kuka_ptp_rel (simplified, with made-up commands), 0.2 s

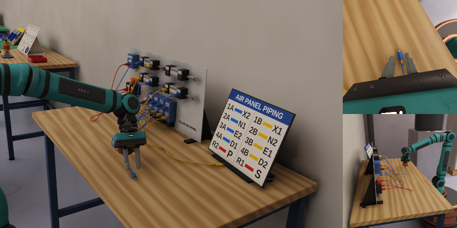R joints -14 -10 121 -32 81 -64, 510 -4 40, -3 -54 -84, -100 5 0, 28. Base. Camera 193 -1059 617, 38 87 -32, 92 -38 5

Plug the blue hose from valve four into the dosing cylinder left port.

PTP_REL {A1 0.25, A2 0.41, A3 1.01, A4 -0.16, A5 -1.20, A6 0.58}
